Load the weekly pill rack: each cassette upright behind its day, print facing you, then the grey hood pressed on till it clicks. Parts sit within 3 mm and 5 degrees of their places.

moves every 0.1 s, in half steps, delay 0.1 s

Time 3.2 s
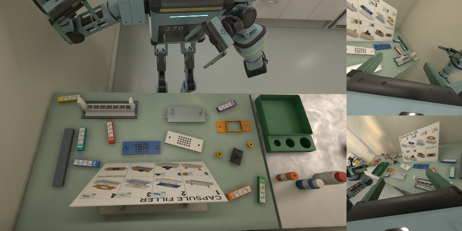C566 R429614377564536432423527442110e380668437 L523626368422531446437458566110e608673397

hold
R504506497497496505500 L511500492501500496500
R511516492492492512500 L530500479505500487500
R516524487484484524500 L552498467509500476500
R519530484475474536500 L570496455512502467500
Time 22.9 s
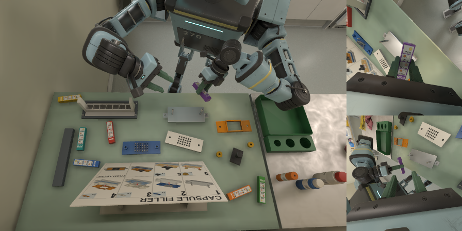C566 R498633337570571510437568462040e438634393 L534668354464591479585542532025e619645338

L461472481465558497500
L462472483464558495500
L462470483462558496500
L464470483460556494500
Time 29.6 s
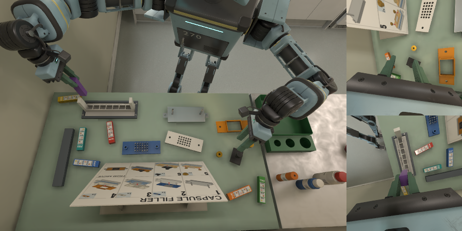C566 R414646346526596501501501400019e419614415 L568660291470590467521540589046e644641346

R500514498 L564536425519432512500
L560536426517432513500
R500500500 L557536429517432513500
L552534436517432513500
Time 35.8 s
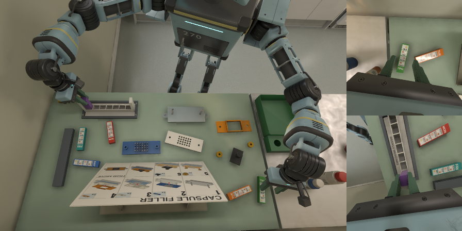C566 R410679345526596500501500400019e413630419 L599683255494595470402500519046e632645341

L502552502
R500496500 L502552498
R500476500 L501546496
R505454497 L499536496500500500475
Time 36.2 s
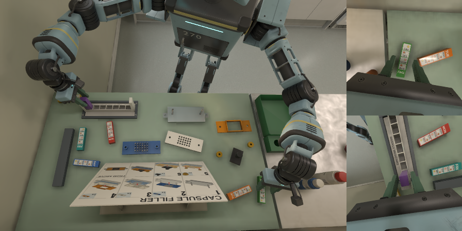C566 R410678345526596500501500400034e413629419 L599695255494595470402500519046e632651342

R531450490500504500500 L499524496
R559458480500512498500 L500516498
R585462466497524495500
R604464458496536489500
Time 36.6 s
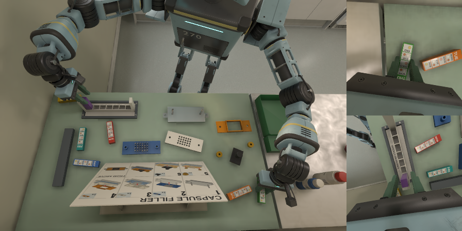C566 R419668342527596498494499400034e415626418 L599699254494595470402500519026e631652342

R613466456497542486500
R613464454497542486506e513484485 L500506500500500500495
R611462453497542484500
R611462453498542482500
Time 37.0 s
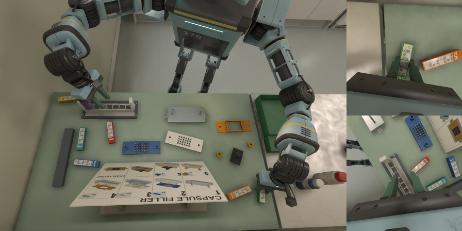C566 R443660332534593486464499407040e418623414 L599699254494595470402500519025e631651342

R611464453500540482500
R611462453500540480500 L502502500
R610462451499542478500 L502484500
R610462451499544476500e533480464 L500460500500498500500
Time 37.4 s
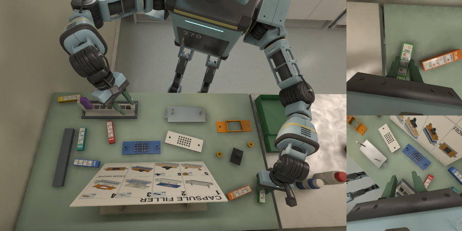C566 R465653323540588476440505420040e423621408 L599699254494595470402500519025e631651342

R610462451501546473500e537478464 L495440503499490506500
R608464451504548469500e539484463 L487436507501480516500
R600468451505550464500 L470434514504466528500
R584478454504550462500 L450438523507456535500
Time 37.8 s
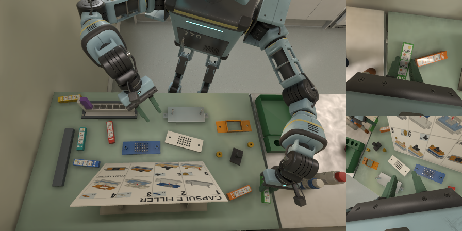C566 R489644312547580462419521445040e431617400 L598688255491595469401494511025e632648342

R560488463503542465500 L435440532508452539500
R536496474504534469500 L424442538510452539500
R517502484504522479500 L417448542514454536500
R508506490502512489500 L409452545514456538500
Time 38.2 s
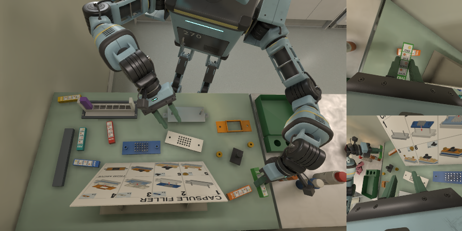C566 R504641304552568449415546475040e436618396 L582673262474591469411464472025e633647342

R503506495 L405458546516456538500
L400462549518458535500
L396466552519460535500
L395470554522460536500
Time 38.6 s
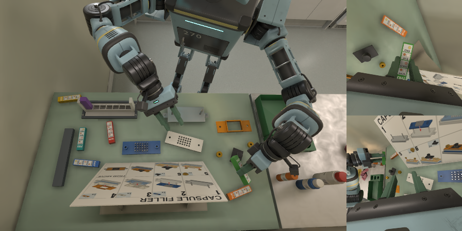C566 R505642303552567447415549478040e436618395 L561664273460586468437449441025e628650341

L393476555524460536500
L391480555526460536500
L389484556528462537500
L393490555528464537500
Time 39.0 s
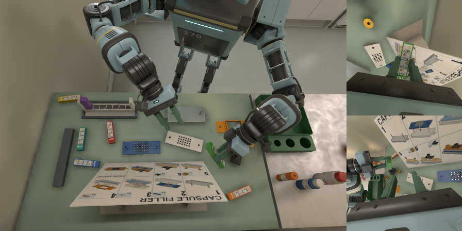C566 R505642303552567447415549478040e436618395 L537658285447579469473450418025e618656340

L410498547525468532500
L430500537522476526500
L452504524513486516500
L471504516
